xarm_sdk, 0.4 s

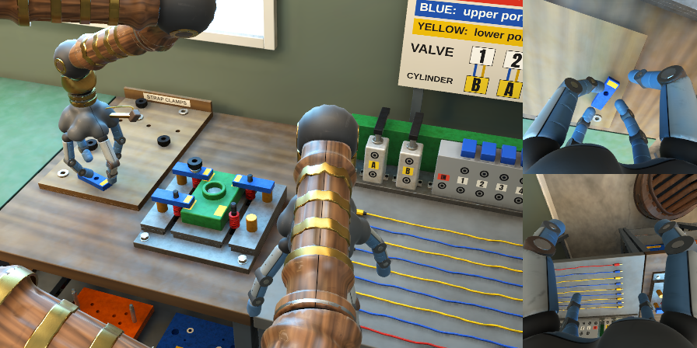R 620 -162 223, 0 0 -100, 0 100 0, 195, tips 0 -110 179, 109 0 179, 0 109 179, -109 0 179. L 346 499 76, 0 -1 -100, 35 -94 1, 95, tips 0 58 178, 27 0 179, 0 -57 179, -27 0 179. Base. Camera 328 -757 952, 25 75 -61, 94 -34 -3
right.set_servo_cartesian([620.5, -162.2, 222.7, 179.9, -0.1, 180.0])
right.set_gripper_position(850)
right.move_thumb(0.0, -109.6, 178.9)
right.move_index(109.4, 0.0, 179.0)
right.move_middle(0.0, 109.4, 179.0)
right.move_ring(-109.4, 0.0, 179.0)
left.set_servo_cartesian([346.4, 499.1, 76.3, 179.7, 0.1, 20.4])
left.set_gripper_position(415)
left.move_thumb(0.0, 57.8, 178.5)
left.move_index(27.2, 0.3, 179.3)
left.move_middle(0.4, -57.1, 178.9)
left.move_ring(-27.3, 0.1, 178.8)
base.move(0.0, 0.0, 0.0)

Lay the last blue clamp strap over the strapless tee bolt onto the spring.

right.set_servo_cartesian([620.4, -161.0, 222.9, 180.0, -0.1, 180.0])
left.set_servo_cartesian([329.9, 522.3, 62.4, 179.7, 0.2, 33.6])
left.set_gripper_position(413)
left.move_thumb(0.0, 57.6, 178.4)
left.move_index(27.0, 0.3, 179.3)
left.move_middle(0.5, -56.9, 178.9)
left.move_ring(-27.1, 0.1, 178.9)
base.move(0.2, -0.1, 0.0)
